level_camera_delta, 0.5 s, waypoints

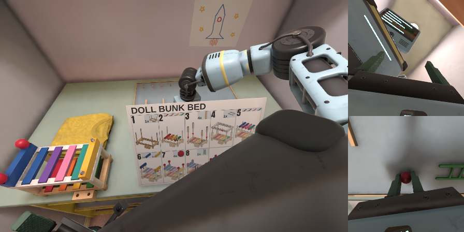R 58 526 450, 0 100 0, 95 0 32, 26. L -146 246 -9, 17 -98 10, -93 -13 35, 110. Base. Head -30 50. Camera 551, 0 76 64, 100 0 0

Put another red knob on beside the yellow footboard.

R465404486500454500476 L500500500
